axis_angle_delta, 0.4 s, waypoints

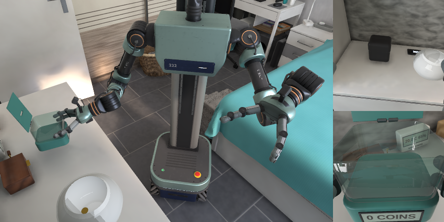R 469 -502 144, 47 -84 -28, -88 -46 -11, 104, tips 0 -60 146, 12 62 147, -12 61 147. L 657 178 404, 71 -66 -26, -67 -74 3, 126, tips 0 75 146, 12 -74 147, -12 -74 147. Camera 1080 29 836, -74 -10 -66, -14 99 1

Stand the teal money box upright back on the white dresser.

right position: -2.9 -3.0 -5.8; rotation: -0.30 0.51 -0.81 10.2; gripper: 8.9; thumb: 0.0 2.8 0.0; index: 0.0 -2.0 0.2; middle: 0.0 -3.0 0.2
left position: 0.0 0.0 0.0; thumb: 0.0 0.0 0.0
